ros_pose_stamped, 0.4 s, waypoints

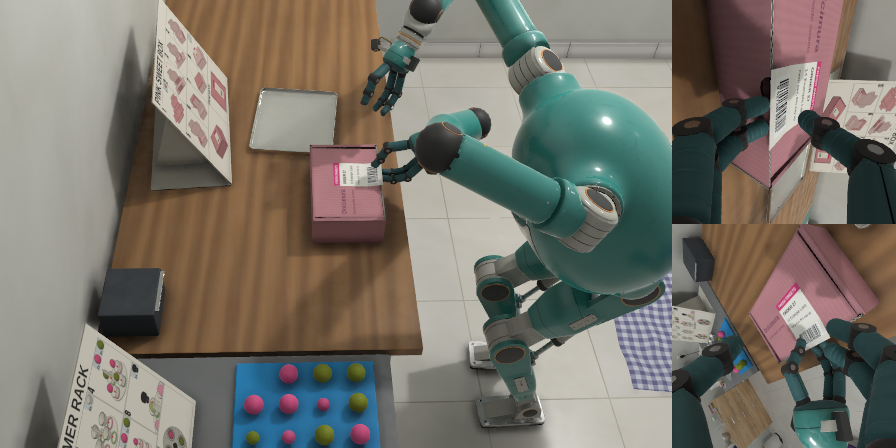R 484 -140 1011, 47 51 -72, -47 -54 -70, 70, tips 0 -44 145, 12 43 146, -12 43 147. L 462 -49 892, 83 4 -55, 55 2 83, 24, tips 0 21 145, 12 -20 146, -12 -21 147. Base. Camera 628 1215 2094, -3 -67 -74, -100 2 3
right_pose: {position: {x: 0.4842, y: -0.1395, z: 1.0107}, orientation: {x: -0.867, y: 0.328, z: -0.139, w: 0.349}}
right_gripper: {position: 0.0698}
right_thumb: {thumb_x: 0.0000, thumb_y: -0.0439, thumb_z: 0.1454}
right_index: {index_x: 0.0115, index_y: 0.0433, index_z: 0.1464}
right_middle: {middle_x: -0.0115, middle_y: 0.0429, middle_z: 0.1466}
left_pose: {position: {x: 0.4615, y: -0.0493, z: 0.8918}, orientation: {x: 0.611, y: 0.635, z: 0.342, w: 0.326}}
left_gripper: {position: 0.0243}
left_thumb: {thumb_x: 0.0000, thumb_y: 0.0208, thumb_z: 0.1453}
left_index: {index_x: 0.0115, index_y: -0.0202, index_z: 0.1465}
left_middle: {middle_x: -0.0115, middle_y: -0.0209, middle_z: 0.1470}
base: {forward: 0.0000, left: 0.0000, turn_left: 0.000}

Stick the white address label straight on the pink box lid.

right_gripper: {position: 0.0707}
right_index: {index_x: 0.0115, index_y: 0.0434, index_z: 0.1467}
right_middle: {middle_x: -0.0115, middle_y: 0.0437, middle_z: 0.1468}
left_pose: {position: {x: 0.4634, y: -0.0490, z: 0.9055}, orientation: {x: 0.611, y: 0.634, z: 0.343, w: 0.326}}
left_gripper: {position: 0.0235}
left_thumb: {thumb_x: 0.0000, thumb_y: 0.0210, thumb_z: 0.1451}
left_index: {index_x: 0.0115, index_y: -0.0200, index_z: 0.1465}
left_middle: {middle_x: -0.0115, middle_y: -0.0196, middle_z: 0.1465}
